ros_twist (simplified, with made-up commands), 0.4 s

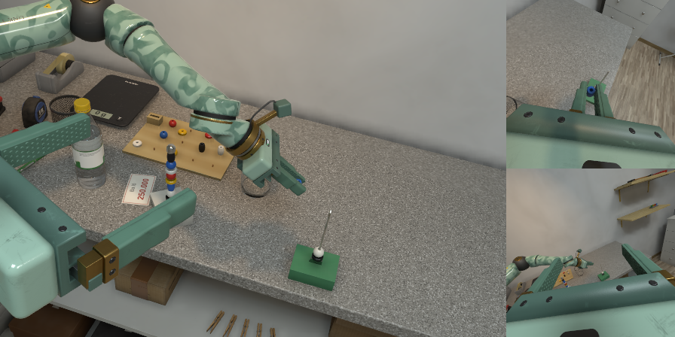R 373 -216 1447, 80 60 -7, 60 -80 -3, 110. L 676 110 1100, 74 -20 -64, -26 -97 0, 15. Base. Camera 375 -514 1699, 25 73 -64, 97 -23 11

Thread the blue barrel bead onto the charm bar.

right_twist: {linear: {x: 0.000, y: -0.001, z: 0.000}, angular: {x: 0.00, y: 0.00, z: 0.00}}
right_gripper: {position: 0.110}
left_twist: {linear: {x: 0.035, y: -0.089, z: 0.007}, angular: {x: -0.01, y: 0.01, z: 0.10}}
left_gripper: {position: 0.009}
cmd_vel: {linear: {x: 0.000, y: 0.000}, angular: {z: 0.000}}
